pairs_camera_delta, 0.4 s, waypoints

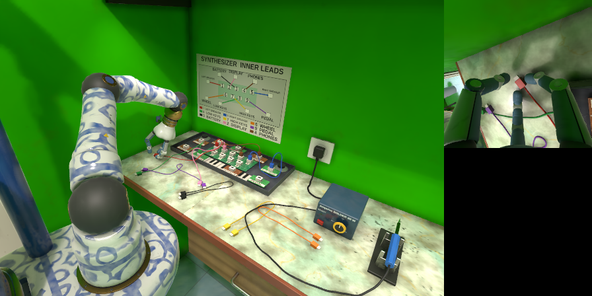R -283 20 1066, -45 80 40, 89 37 27, 30, tips 0 -24 147, 20 11 146, -20 11 145. Base. Camera 1427, 3 -88 -47

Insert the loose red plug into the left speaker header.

position x=+0 y=+0 z=+0 rotation rx=+0.5 ry=+2.0 rz=+3.1 grip=+10 thumb thumb_x=+0 thumb_y=+0 thumb_z=+0 index index_x=+6 index_y=+6 index_z=+3 middle middle_x=-6 middle_y=+6 middle_z=+3 | base forward=+0 left=+0 turn_left=+0.0
